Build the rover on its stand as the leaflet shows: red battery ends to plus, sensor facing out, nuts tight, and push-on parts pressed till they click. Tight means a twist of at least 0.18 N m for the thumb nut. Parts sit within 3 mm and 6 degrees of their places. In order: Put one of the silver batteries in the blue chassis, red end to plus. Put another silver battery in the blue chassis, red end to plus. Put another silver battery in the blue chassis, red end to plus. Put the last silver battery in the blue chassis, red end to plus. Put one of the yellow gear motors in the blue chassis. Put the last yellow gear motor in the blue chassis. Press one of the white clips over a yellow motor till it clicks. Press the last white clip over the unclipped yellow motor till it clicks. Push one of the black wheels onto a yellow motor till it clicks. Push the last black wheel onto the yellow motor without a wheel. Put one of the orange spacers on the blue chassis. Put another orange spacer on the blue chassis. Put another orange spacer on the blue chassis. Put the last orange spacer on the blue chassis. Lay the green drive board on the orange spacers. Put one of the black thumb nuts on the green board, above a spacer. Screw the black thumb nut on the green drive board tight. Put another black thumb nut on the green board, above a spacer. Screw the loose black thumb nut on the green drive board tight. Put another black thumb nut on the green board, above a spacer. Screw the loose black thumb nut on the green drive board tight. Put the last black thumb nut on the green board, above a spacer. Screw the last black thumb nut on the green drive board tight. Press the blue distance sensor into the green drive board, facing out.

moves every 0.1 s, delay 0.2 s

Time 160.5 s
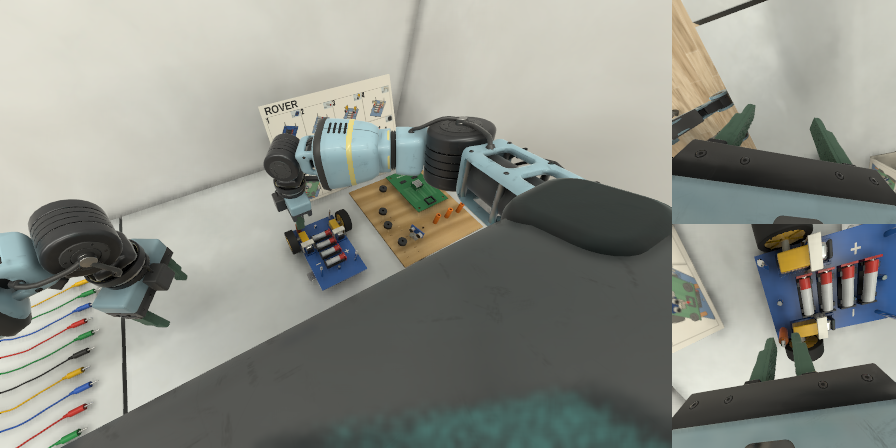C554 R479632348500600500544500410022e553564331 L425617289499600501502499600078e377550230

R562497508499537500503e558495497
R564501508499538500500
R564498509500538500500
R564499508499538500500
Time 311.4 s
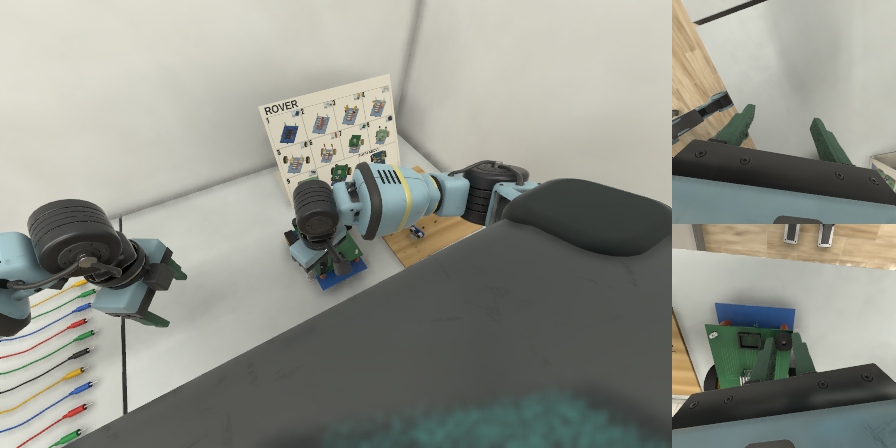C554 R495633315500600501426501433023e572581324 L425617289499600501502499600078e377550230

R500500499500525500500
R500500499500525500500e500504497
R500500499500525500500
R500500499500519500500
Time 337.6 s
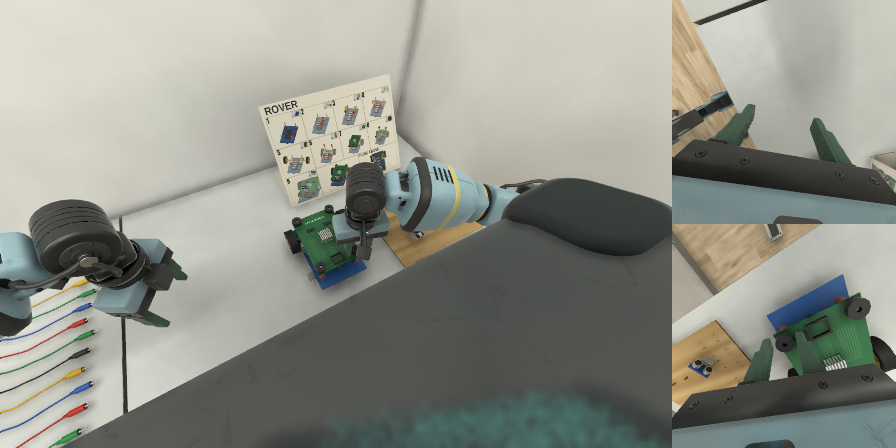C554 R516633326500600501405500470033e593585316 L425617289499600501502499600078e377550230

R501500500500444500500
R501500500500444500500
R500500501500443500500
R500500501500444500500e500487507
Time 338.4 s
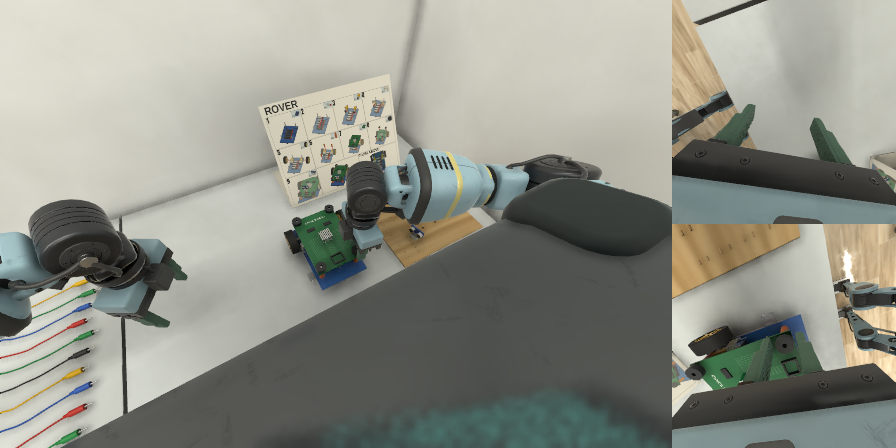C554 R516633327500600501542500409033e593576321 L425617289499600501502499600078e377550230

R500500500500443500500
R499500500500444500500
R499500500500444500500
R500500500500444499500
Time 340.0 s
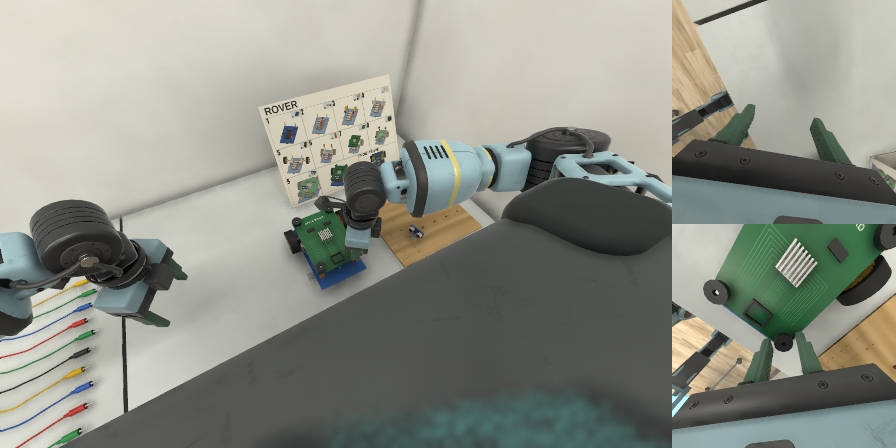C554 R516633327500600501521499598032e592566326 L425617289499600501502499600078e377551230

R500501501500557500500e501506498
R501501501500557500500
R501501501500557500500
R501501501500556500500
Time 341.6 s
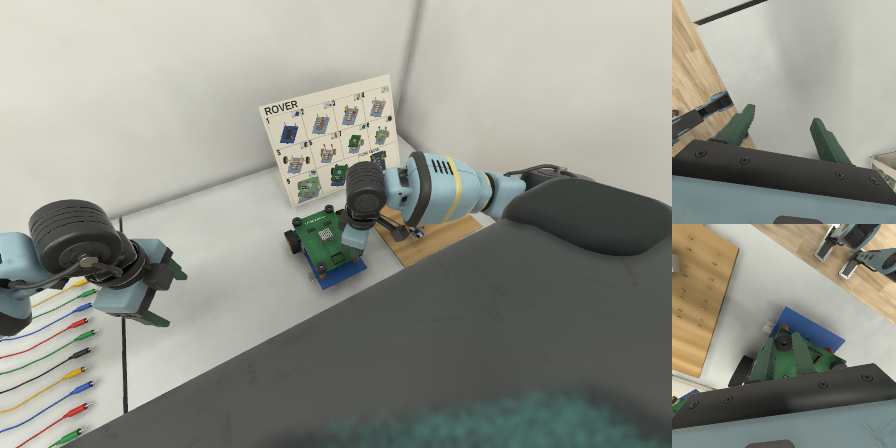C554 R516633327500600500455500411023e593579319 L425617289499600501502499600078e377550230

R500500499500557500500e498510495
R500500500500556500500
R500500500500556500500
R499500500500557500500
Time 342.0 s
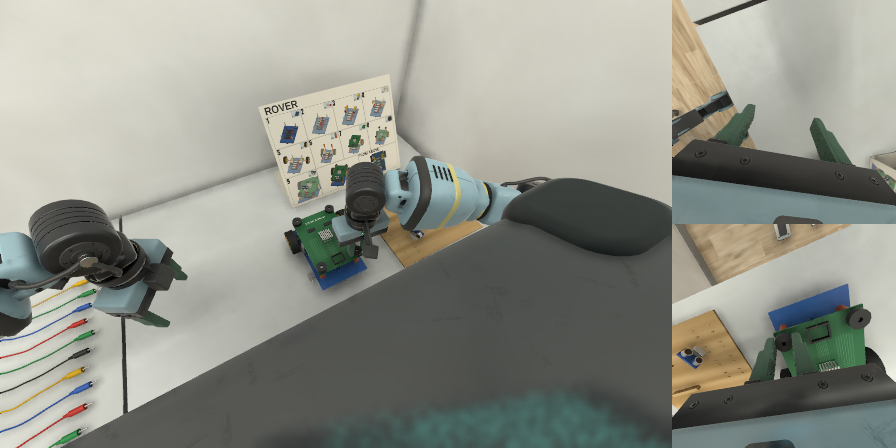C554 R516633327500600501403500475023e593584316 L425617289499600501502499600078e377550230

R499500500500557500500
R499500500500556501500e496513491
R499500500500556501500
R499500501501556501500
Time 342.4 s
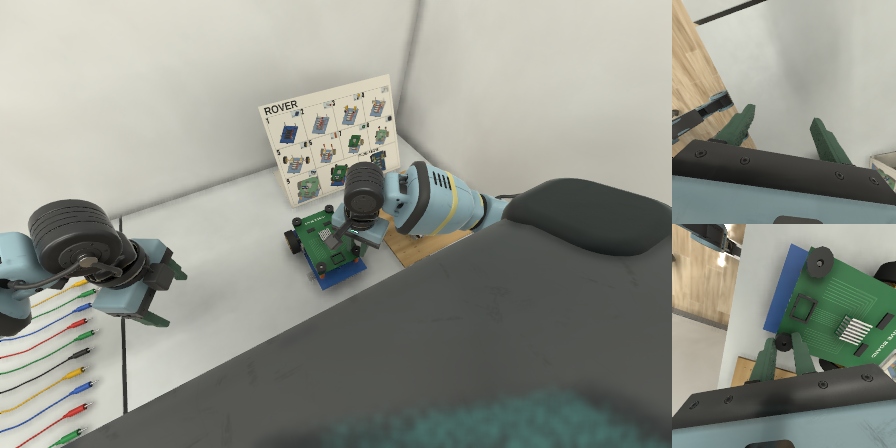C554 R516633327501600500418500557023e591590313 L425617289499600501502499600078e377550230

R499500501501549500510
R499500500501510500500e499501500
R499500500500468500500
R500500500500448500500
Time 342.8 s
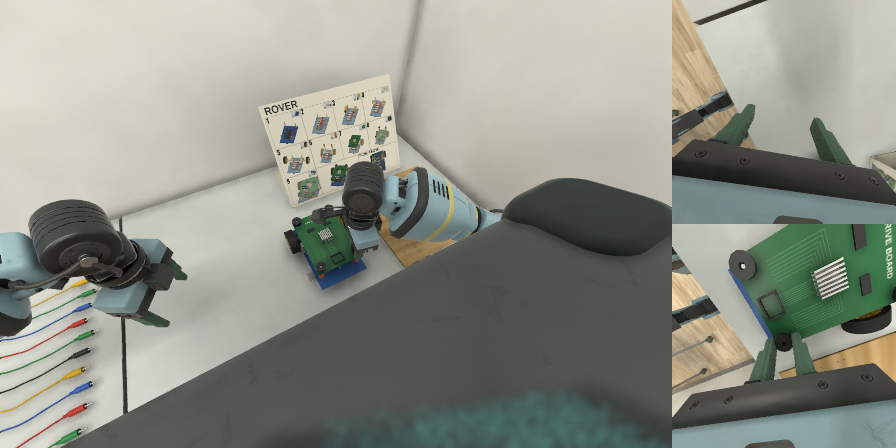C554 R516633327501600500476500597030e588597308 L425617289499600501502499600078e377550230

R501500500500445500500
R501500499500445500500
R501500499500445500500
R501500500500445500500
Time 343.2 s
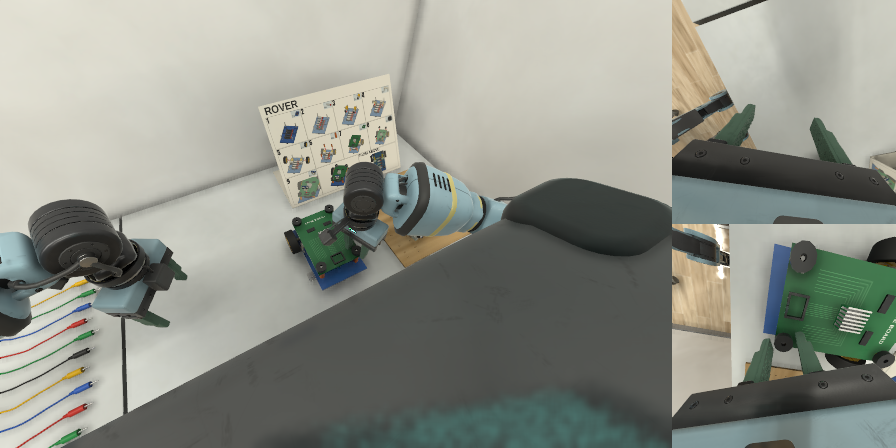C554 R516633327500600501416500554033e591591312 L425617289499600501502499600078e377550230

R501500500499445499500e503484509
R500500500499445499500
R500499501500445500500
R501500500500445500500
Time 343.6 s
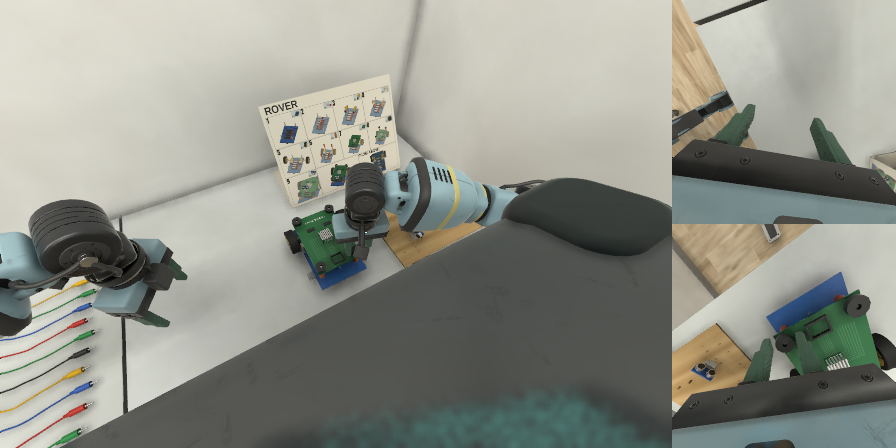C554 R516633327501600501403501474033e592586316 L425617289499600501502499600078e377551230

R501500500500445500500
R501500501500445500500
R500500501500445500500
R500500501500446499500
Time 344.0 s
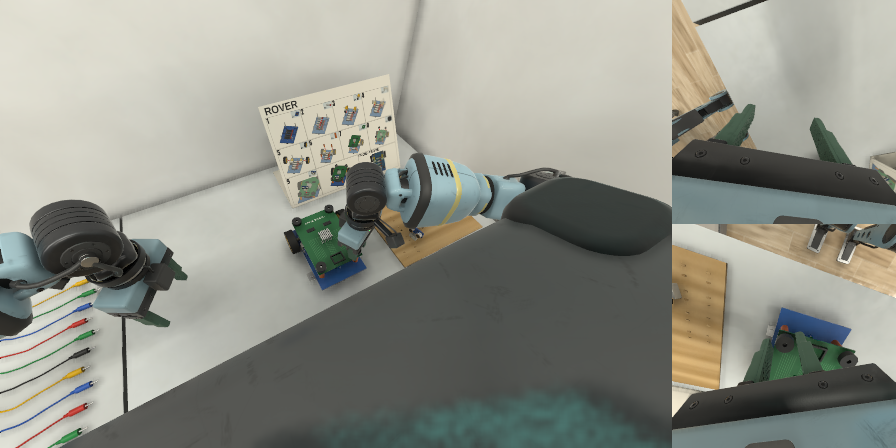C554 R516633327500600501455501411033e593581318 L425617289499600501502499600078e377551230

R500500500500446499500
R500500500500445500500e500489506
R500500500500445500500
R500500501500445500500
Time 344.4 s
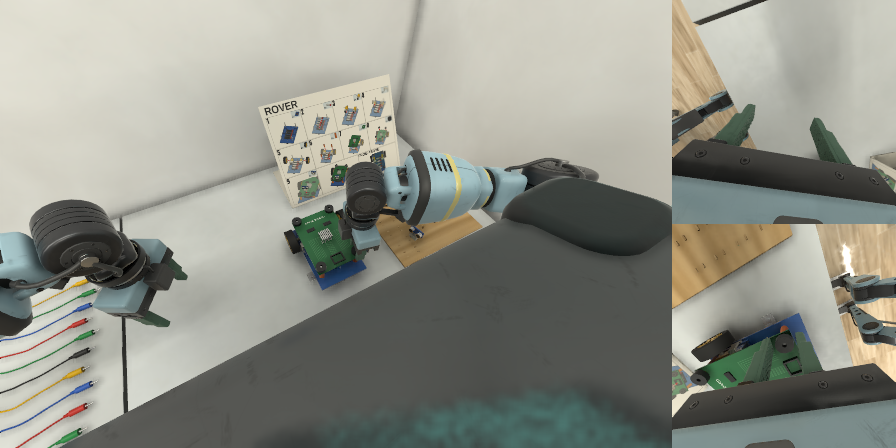C554 R516633327500600501535500406033e593577320 L425617289499600501502499600078e377551230

R499499501500445500500
R499500500500445500500
R499500500500445499500
R500500500500445499500
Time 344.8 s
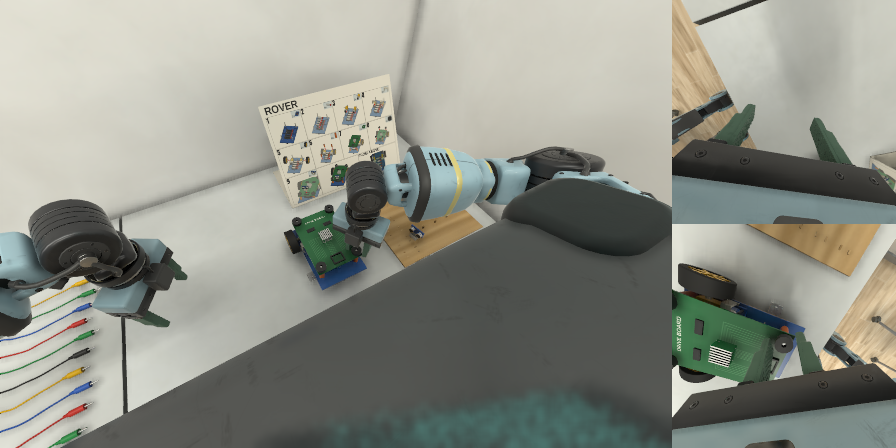C554 R516633327500600501593500463033e593573322 L425617289499600501502499600078e377550230

R499499500500449500500
R500500499500468500500
R500500500500489500500
hold
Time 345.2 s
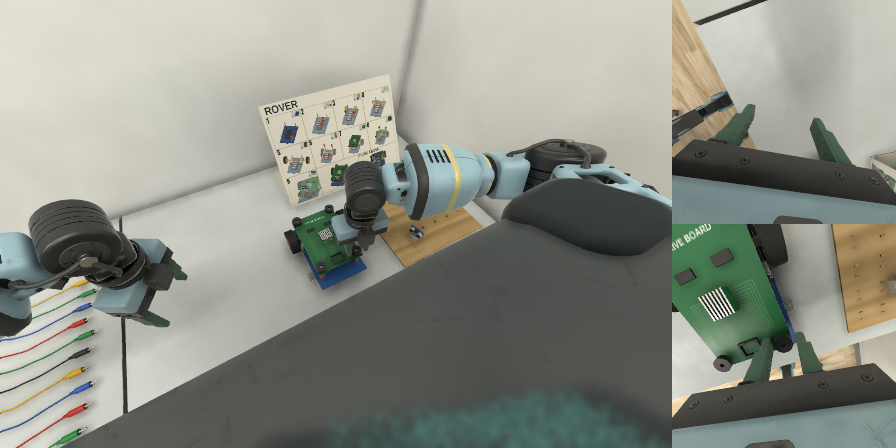C554 R516633327500600501593499537033e592570324 L425617289499600501502499600078e377550230

R500500500
R500500500500504500467
R500500500500521500500e501500500
R501501500500540500500
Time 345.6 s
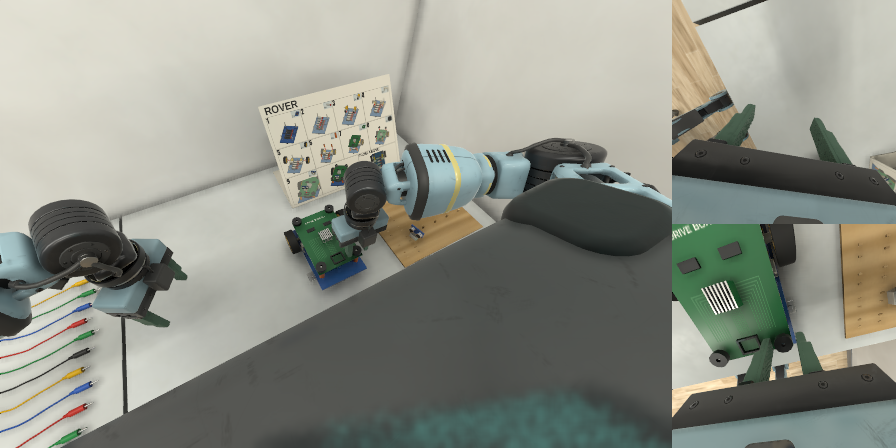C554 R516633327500600501592499540030e592570324 L425617289499600501502499600078e377550230

R501501500500549500500
R501501500500551500500
R501501500500551500500
R501501500500551500500e501505497
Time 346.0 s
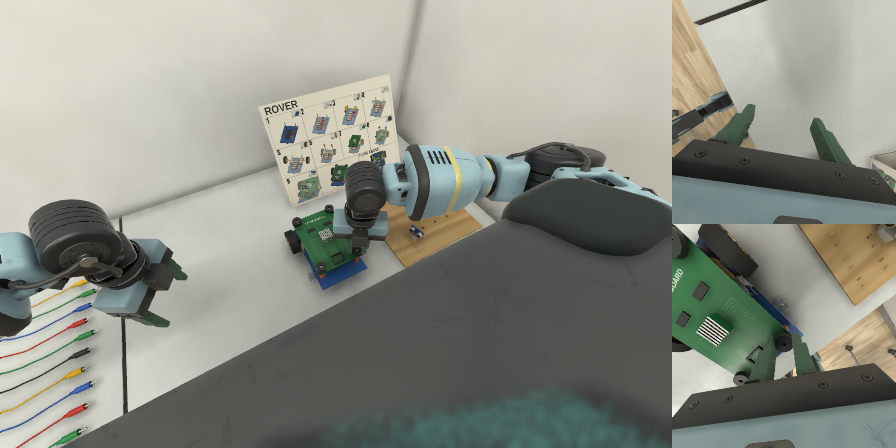C554 R516633327500600500598500483023e593571323 L425617289499600501502499600078e377551230

R501501500500551500500
R501501500500551500500
R501501500500551500500
R501501500500551500500
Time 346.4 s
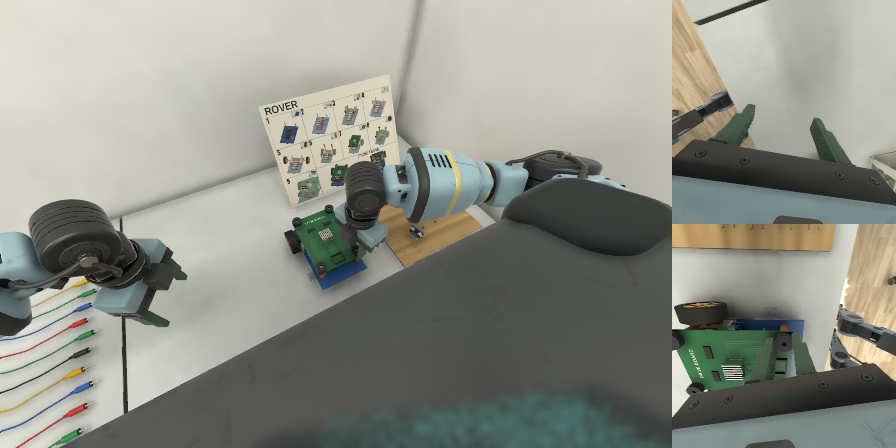C554 R516633327500600500558500419023e593574322 L425617289499600501502499600078e377550230

R501501500500550500500
R501501500501551500500e501507496
R500501500501551500500
R500500500500549500500
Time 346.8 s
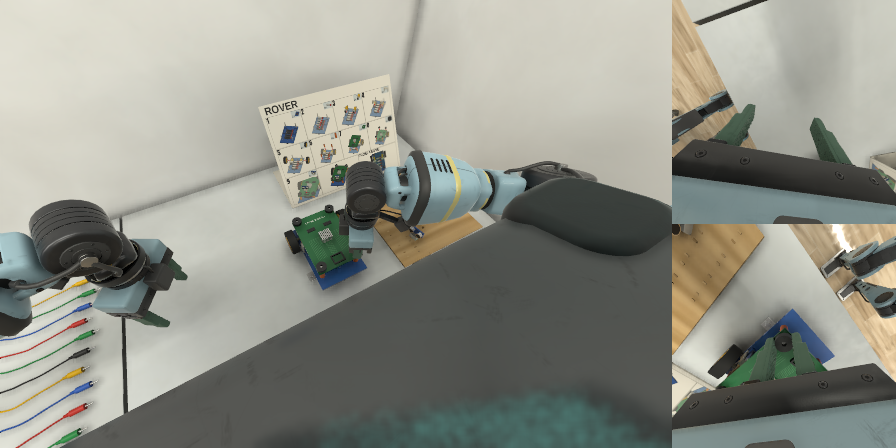C554 R516633327500600500486500401023e593578320 L425617289499600501502499600078e377551230

R500500500500540500500
R500500500500530500500
R500500500500526500500
R500500500500525500500
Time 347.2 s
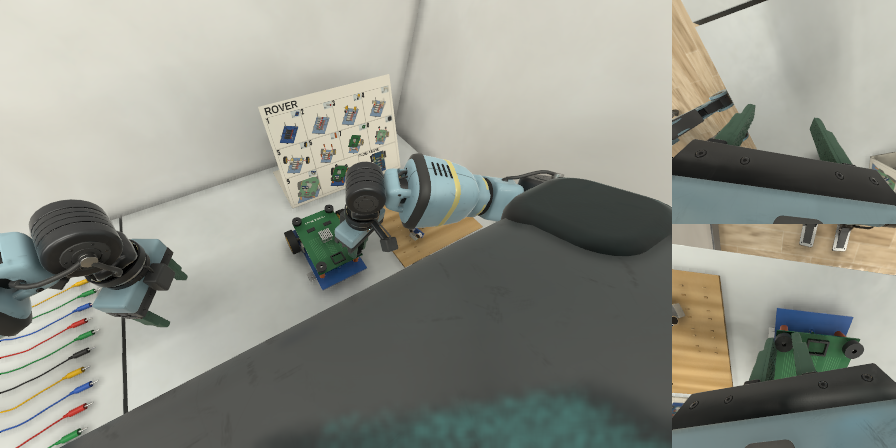C554 R516633327500600500428500431023e593582318 L425617289499600501502499600078e377551230

R500500500500525500500
R500500500500525500500e500503499
R500500500501525500500
R500500500501524500500
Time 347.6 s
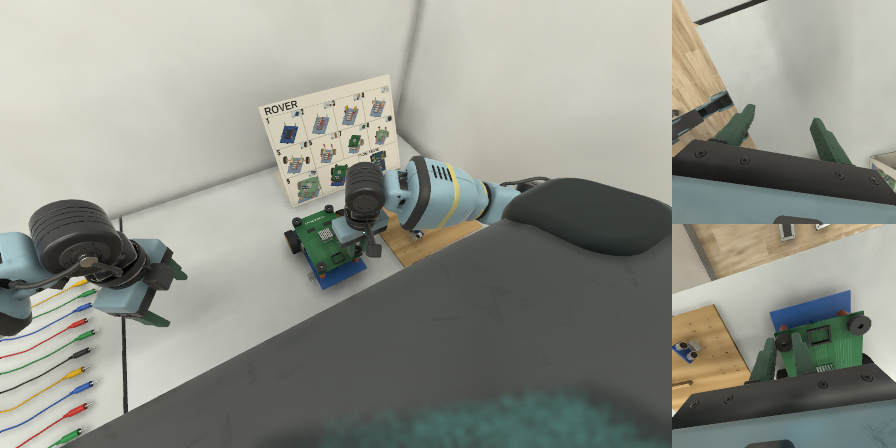C554 R516633327500600500407500463023e592584316 L425617289499600501502499600078e377550230

R500500500500519500500
R500500500500513500500
R500500500500499500500 L500500500
hold
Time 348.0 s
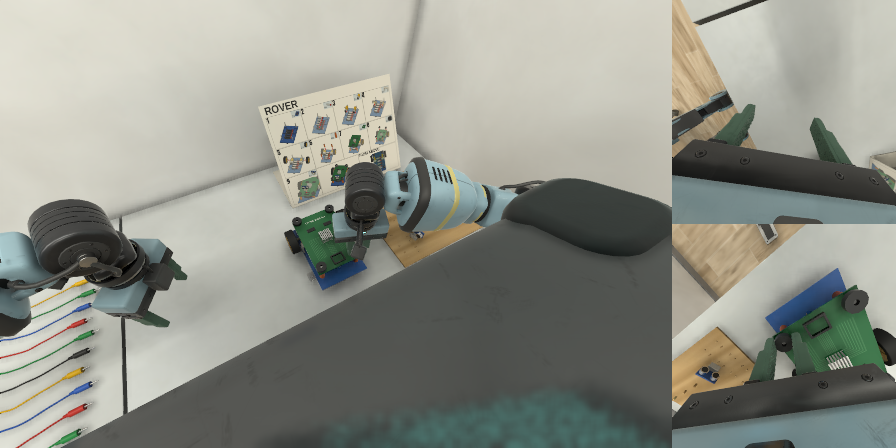C554 R516633326500600501400501492023e592586315 L425617289499600501502499600078e377550230

hold
hold
hold
R500500500500499500510
hold
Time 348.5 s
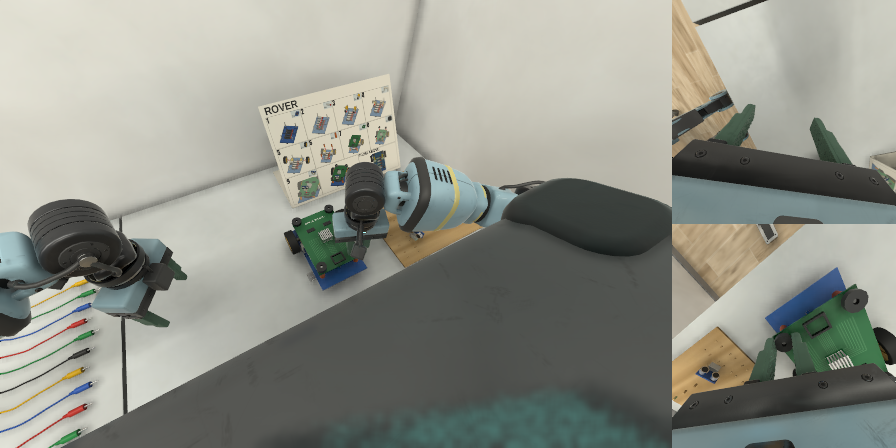C554 R516633326500600501401501490023e592586315 L425617289499600501502499600078e377550230

hold
R500500500
R500499500
R503492501
R506484503500499500504
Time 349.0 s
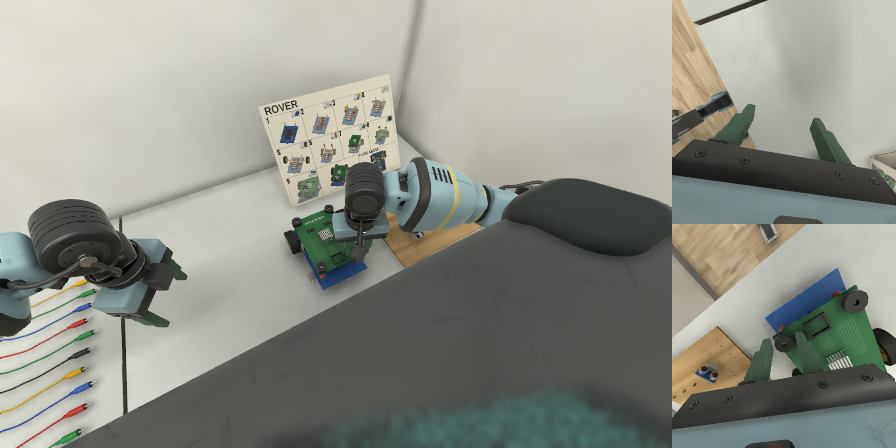C554 R516633326500600501401501489033e592586315 L425617289499600501502499600078e377550230

R511484507500487500500
R516490509500472500505
R524496513500461500500
R529500516500456499505
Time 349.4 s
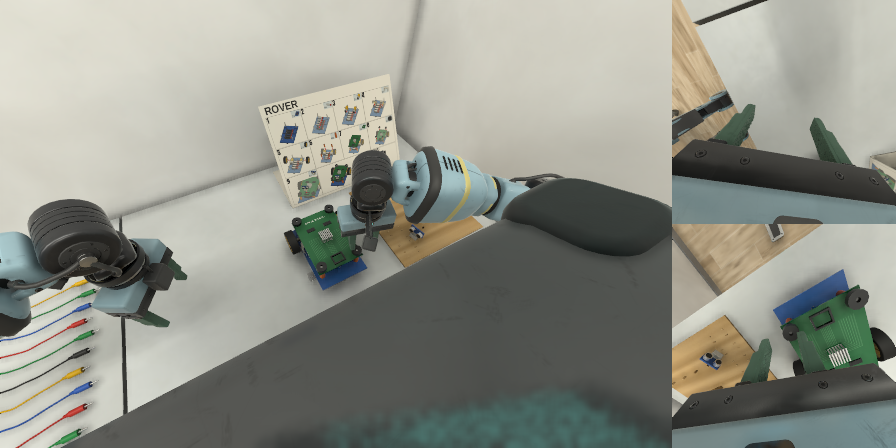C554 R520627328500600501403501475041e595583316 L425617289499600501502499600078e377550230

R532502517499453499500
R533502518499453500504
R533501518500453500500
R532501517500454500500e522476494
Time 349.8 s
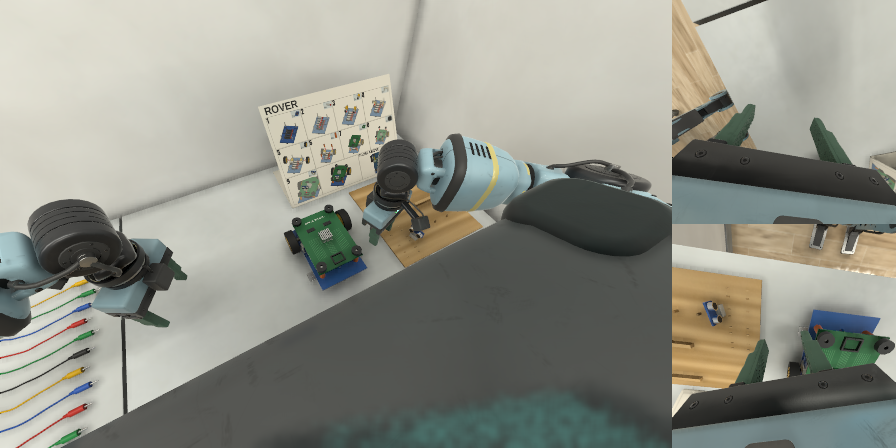C554 R532627335500600500439500420050e605574315 L425617289499600501502499600078e377550230

R531502517500454499505e519477494
R531502517500454499500
R530502516500455500504
R527504513500456500500
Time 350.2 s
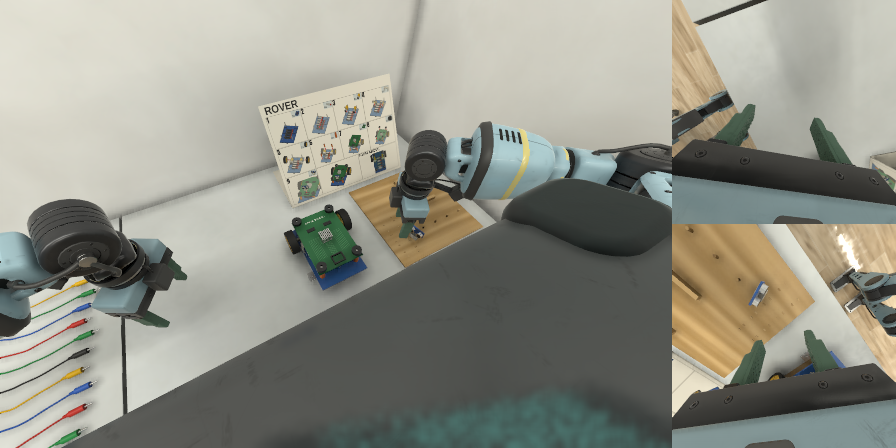C554 R546628343500600500505500400055e615564312 L425617289499600501502499600078e377551230

R522505511500461499500
R518508510500475499500
R514511508500488500500
R507513504500495500500
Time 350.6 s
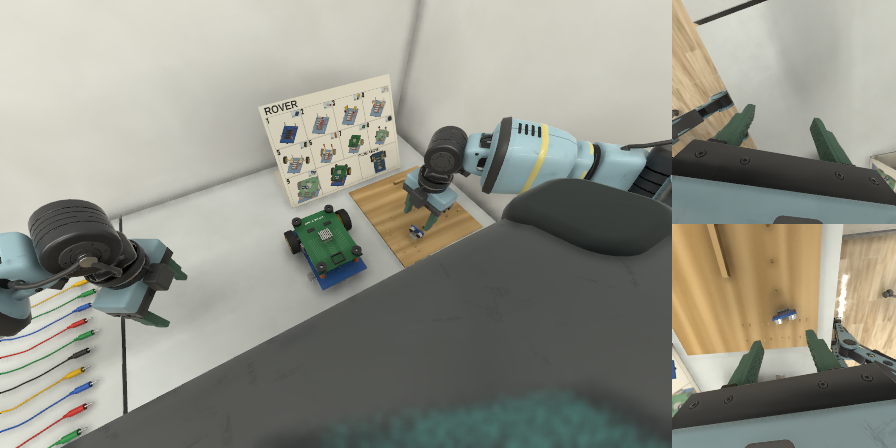C554 R557630349501600500561500420059e621560308 L425617289499600501502499600078e377550230

R502513501
R500510500
R500507500
R500504500
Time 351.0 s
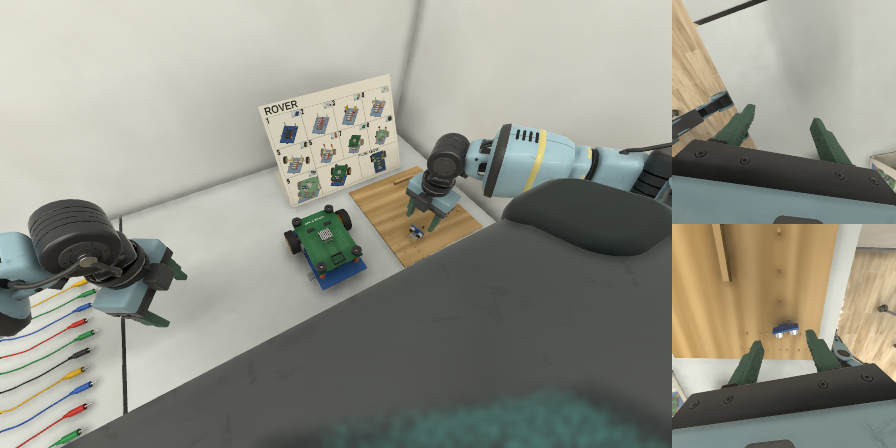C554 R560635350501600500566500425059e621560308 L425617289499600501502499600078e377550230

R500502500
R500501500
hold
hold
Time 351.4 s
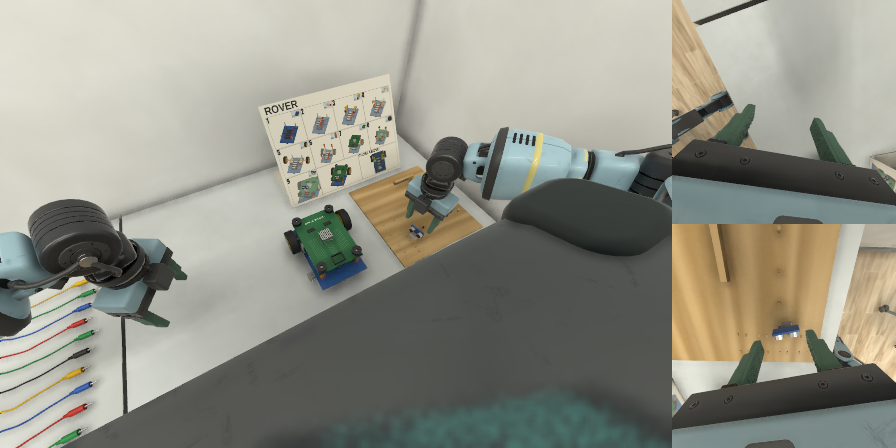C554 R560637350500600500566500425059e621561308 L425617289499600501502499600078e377550230

R500510498500501500500
R501519497
R501519498
R500514500
R500511500
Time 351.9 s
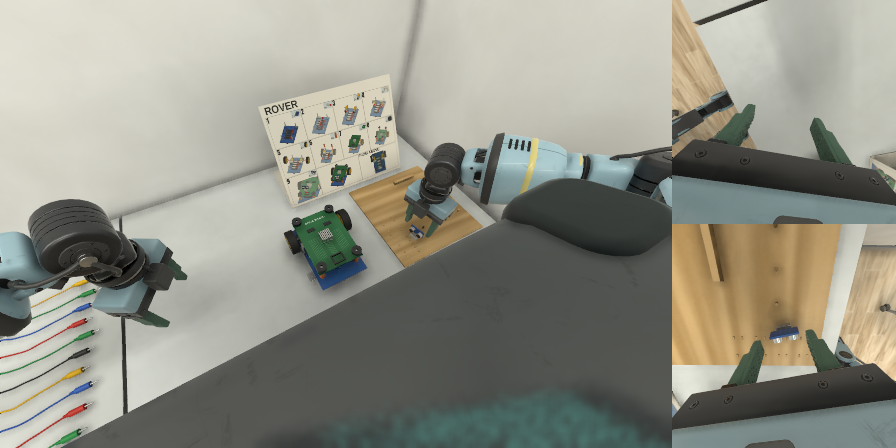C554 R560641349501600500565500424059e621563308 L425617289499600501502499600078e377550230

R500507500
R500504500
R500503500
hold
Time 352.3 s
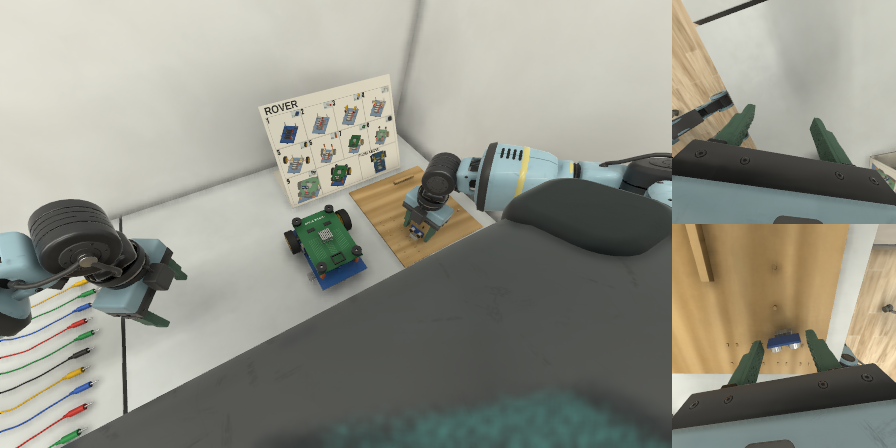C554 R560646350500600500565500424059e620565308 L425617289499600501502499600078e377550230

hold
hold
R500500500500500500460
R500500500500500500460
R500500500500500500460
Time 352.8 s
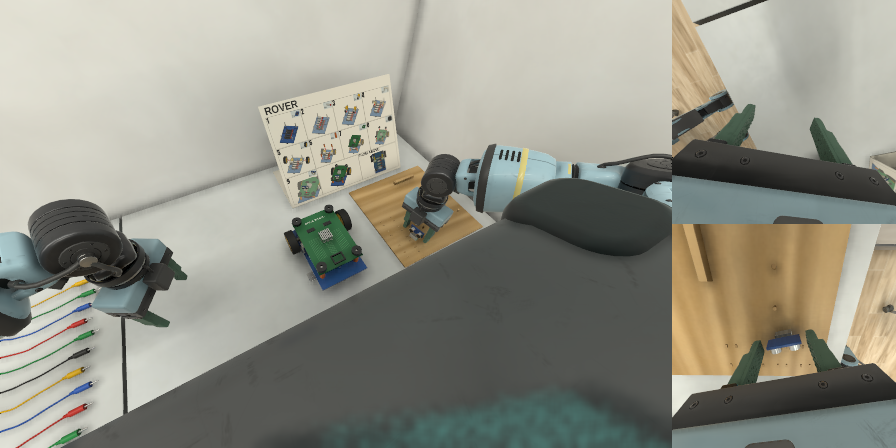C554 R560647350501600500565500424059e619565308 L425617289499600501502499600078e377550230

R500500500500500500490
R499494499500501500490
R498483499499501500490
R490475496499494501500
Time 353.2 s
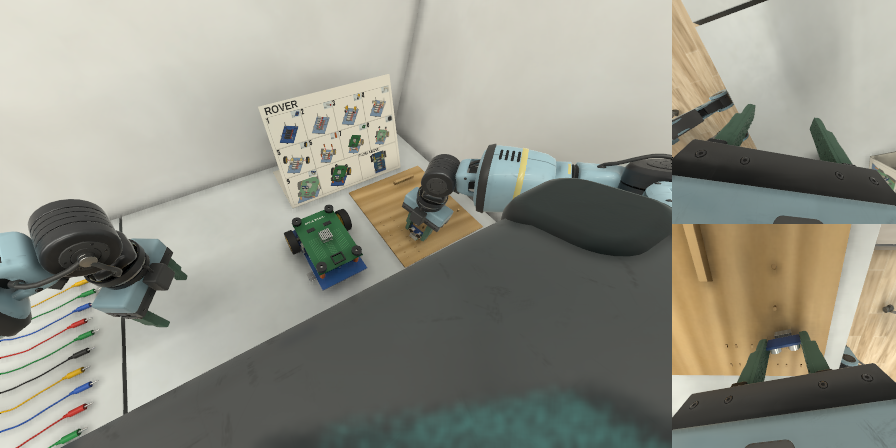C554 R560647350501600500565500424043e619565308 L425617289499600501502499600078e377550230

R477473490500484502500
R464474483500474502500
R453473479499468503500e483504514
R448474476498465503500e476506518
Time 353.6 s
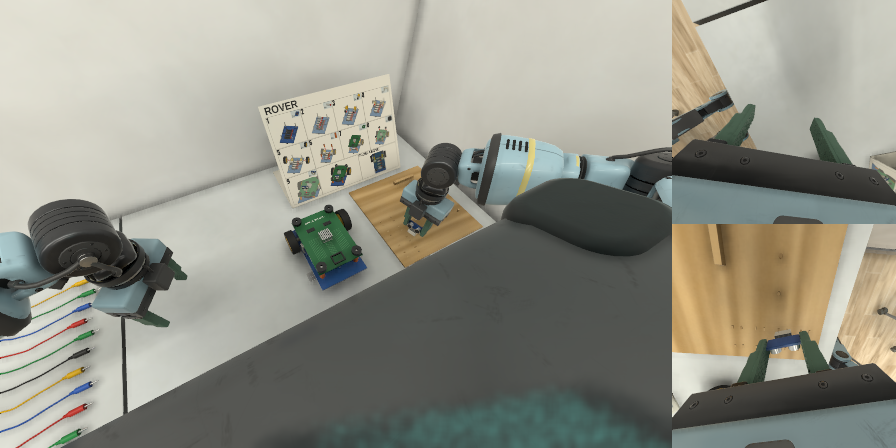C554 R555638347499600500573500431043e620563308 L425617289499600501502499600078e377550230

R447474475498464503500
R447474474498464503500
R447473475498464503500
R450476476497464503500
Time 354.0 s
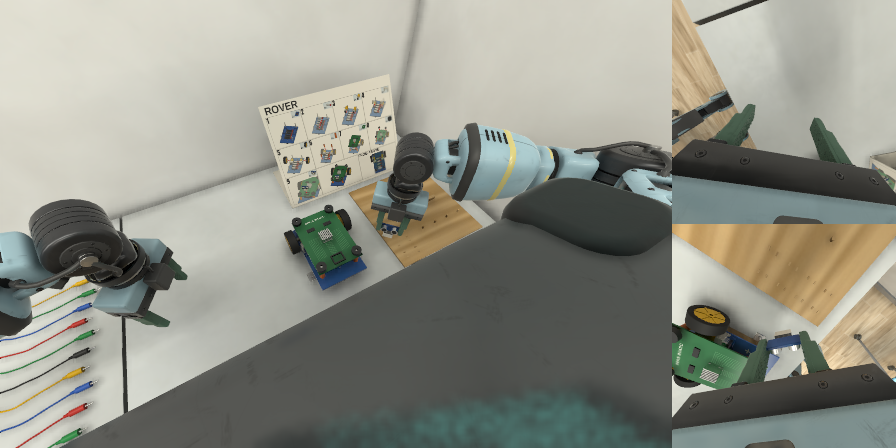C554 R534626337496600497597503477043e610566316 L425617289499600501502499600078e377551230

R453481476497463502500
R462494480497470502500
R474510487498484501500
R487519494
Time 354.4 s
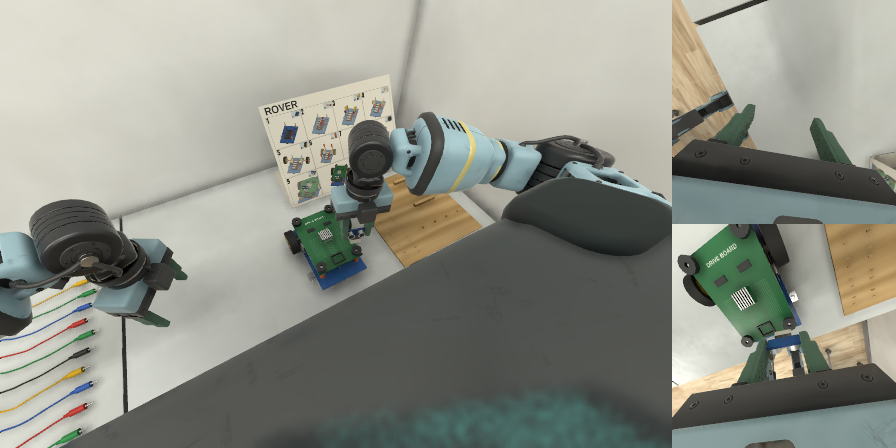C554 R512616326496599491594507532043e591570325 L425617289499600501502499600078e377551230

R496518498500499501500
R500512500
R500509500
R500506500
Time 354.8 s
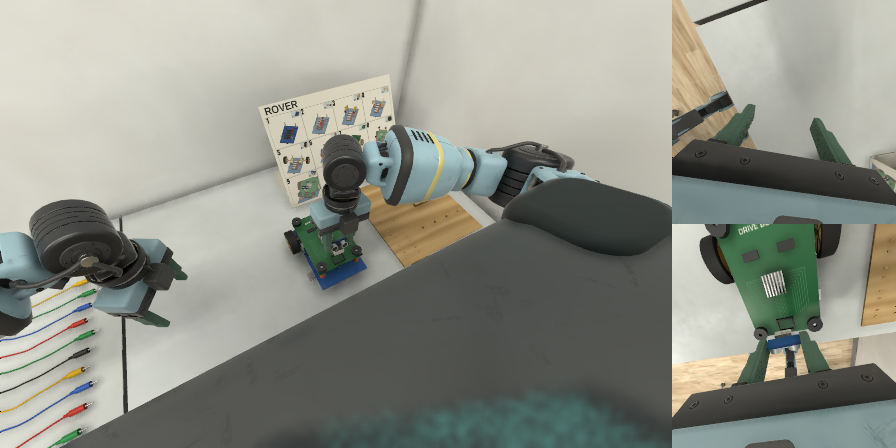C554 R504621323496599488589509545043e583573325 L425617289499600501502499600078e377551230

R500504500
hold
hold
hold
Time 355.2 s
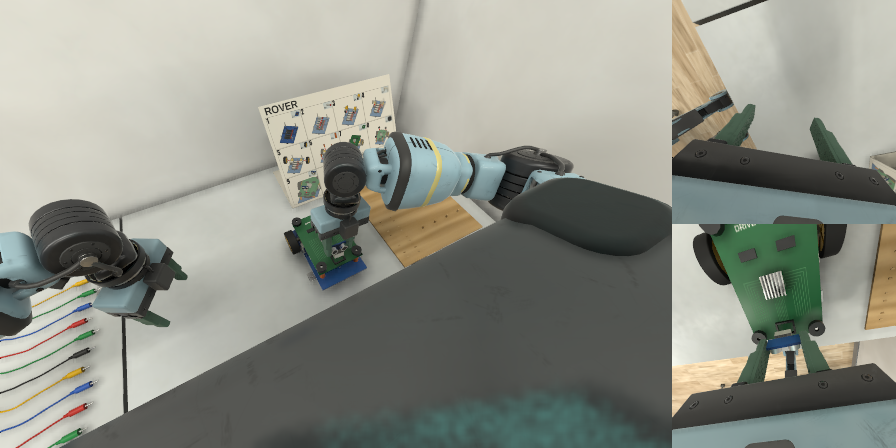C554 R504624323496599488589509545043e584575325 L425617289499600501502499600078e377551230

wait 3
R500505499501499500500
R500509499
R500509500501499500500
R500506500
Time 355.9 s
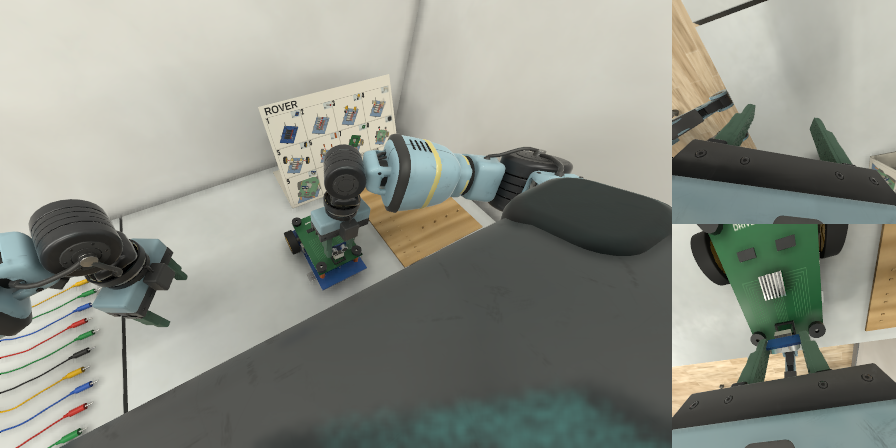C554 R504626323496599489588509546043e584575325 L425617289499600501502499600078e377551230

R500504500
R500503500
R500502500
R500502501
